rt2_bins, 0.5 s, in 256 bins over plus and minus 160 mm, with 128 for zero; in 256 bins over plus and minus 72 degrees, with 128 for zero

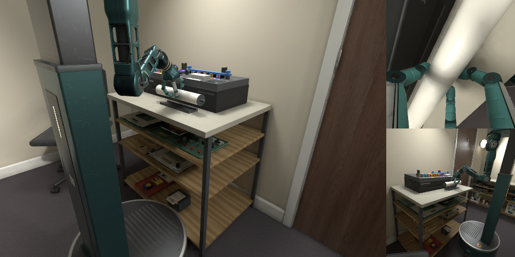R 403 129 853, 25 0 -97, -97 1 -25, 50, tips 0 -51 153, 21 12 148, -21 12 148. Base. Camera -306 -684 1107, 67 64 -38, 70 -72 2

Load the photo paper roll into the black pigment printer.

0 141 140 193 129 124 127 195 128 128 128 128 128 128 128 128 128 128 128 128
